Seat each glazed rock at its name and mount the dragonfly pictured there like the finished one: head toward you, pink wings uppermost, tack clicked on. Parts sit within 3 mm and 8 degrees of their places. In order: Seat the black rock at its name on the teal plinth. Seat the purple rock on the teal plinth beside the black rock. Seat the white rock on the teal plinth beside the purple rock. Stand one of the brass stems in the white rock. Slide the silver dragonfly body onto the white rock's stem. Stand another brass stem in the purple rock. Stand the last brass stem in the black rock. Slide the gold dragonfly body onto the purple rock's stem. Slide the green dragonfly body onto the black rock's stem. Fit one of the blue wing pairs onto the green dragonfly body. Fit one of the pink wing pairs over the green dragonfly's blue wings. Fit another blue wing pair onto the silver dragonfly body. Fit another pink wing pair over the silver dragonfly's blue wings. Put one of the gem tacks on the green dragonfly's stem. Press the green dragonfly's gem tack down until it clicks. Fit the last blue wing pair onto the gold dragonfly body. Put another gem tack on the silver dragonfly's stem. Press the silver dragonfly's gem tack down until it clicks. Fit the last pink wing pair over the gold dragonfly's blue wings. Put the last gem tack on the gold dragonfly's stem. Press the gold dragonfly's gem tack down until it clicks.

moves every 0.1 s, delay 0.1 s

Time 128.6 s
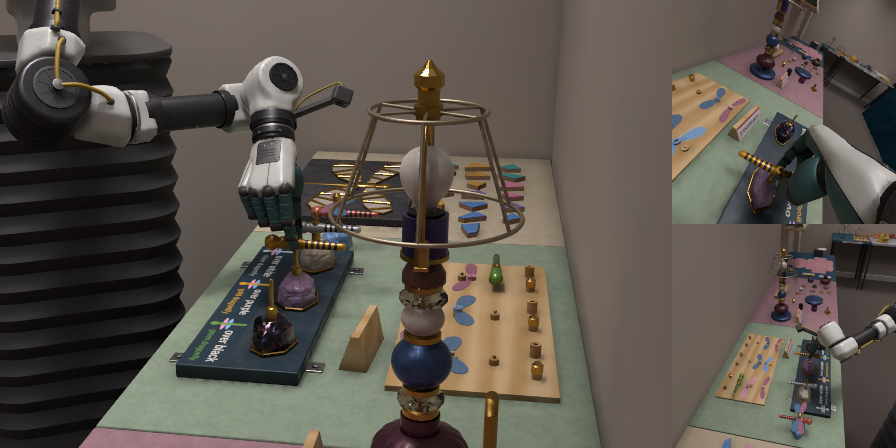C518 R483608560519598496481499402002t515534624i516556625m507545563r490543556l478541551e404559558

R500511502
R500507501t501511497i502490497
R500503501t500504499i500497499
Rt500499500i500501500
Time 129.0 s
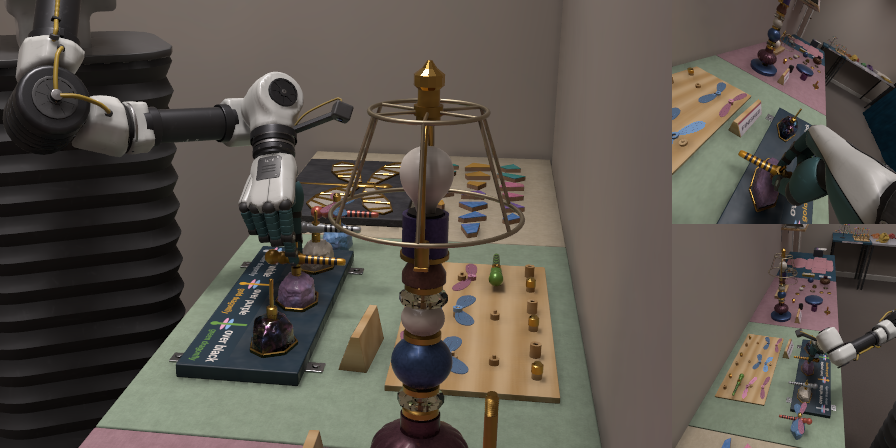C518 R483613560520598496481499402002t515534624i516557626m507545563r490543556l478541551e402562562

Rt500496500i499503500
Rt500495500i499504500
hold
Rt501500500i499504500m500499503r500498502l500499502
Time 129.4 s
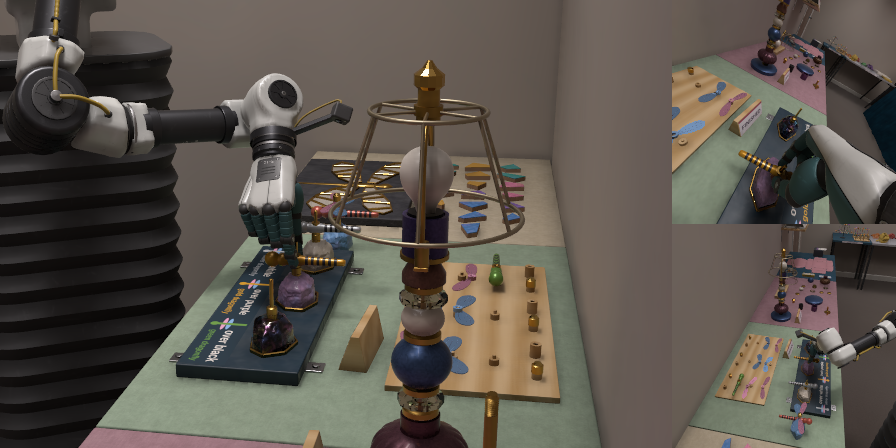C518 R483613560520598496481499402008t515529624i515560626m507545563r490543556l478541551e402562562

Rt500501500m500498504r500499504l501497503
Rm500499507r500497505l500498505
Rm500500504r500499506
Rm500500503r500500504l500500502
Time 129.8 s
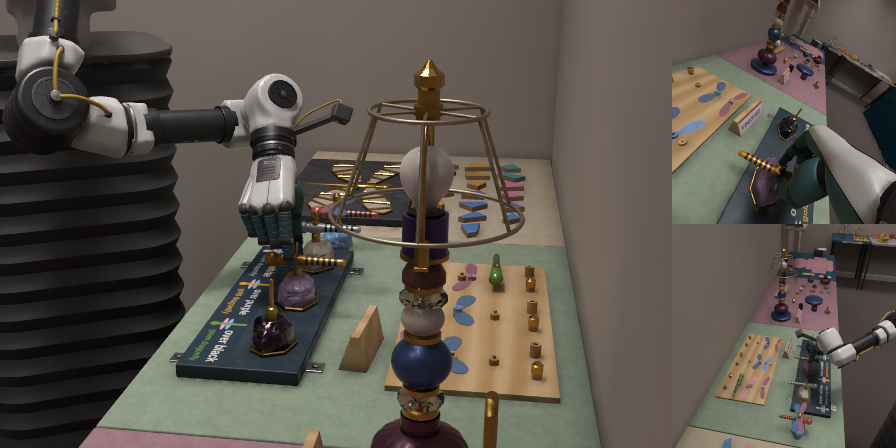C518 R483613560520598496481499402009t515530624i515564626m507543568r490540560l478539555e402562562

Rm500500502r500501503l501500502
Rr500500502
Rm499500502r500500502l501500502
R501495501t500495500i500505499m499500502l500500502
